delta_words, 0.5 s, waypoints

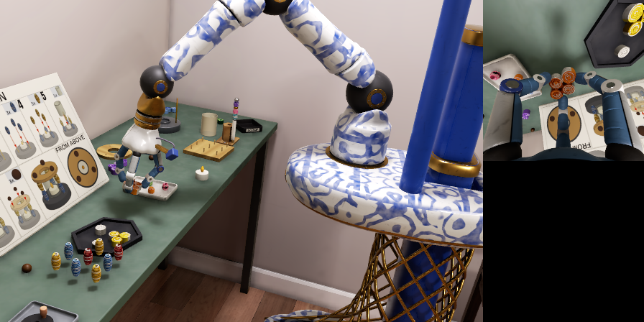R -205 550 1121, -19 98 -3, -87 -18 -45, 43, tips 0 -30 146, 24 14 146, -26 14 146. Base. Camera 1405, 4 39 92, 99 -10 0

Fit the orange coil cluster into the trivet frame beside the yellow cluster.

R left 20 down 22 near 86 tipaway 4 ccw 27 tipright 10 close 15t500509497i492493497m509494497
